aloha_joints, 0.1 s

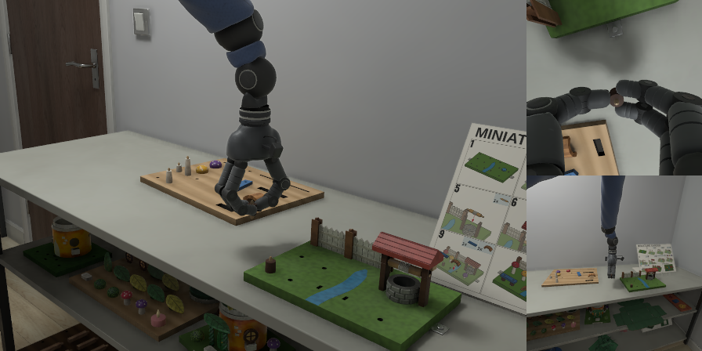R joints 10 125 -56 106 -41 22 -52, 327 -889 73, -1 0 -100, -84 54 1, 5, tips 0 -15 158, 15 11 160, -15 12 160. Torso joints 608. Base. Camera -589 -1388 475, 85 44 -30, 47 -88 2
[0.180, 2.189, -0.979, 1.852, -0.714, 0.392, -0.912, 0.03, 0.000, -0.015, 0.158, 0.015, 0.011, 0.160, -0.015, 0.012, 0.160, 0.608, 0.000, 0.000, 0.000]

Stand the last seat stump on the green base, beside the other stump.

[0.201, 2.195, -1.066, 1.787, -0.678, 0.436, -0.970, 0.00, 0.000, -0.011, 0.155, 0.015, 0.006, 0.157, -0.015, 0.007, 0.157, 0.608, 0.000, 0.000, 0.000]
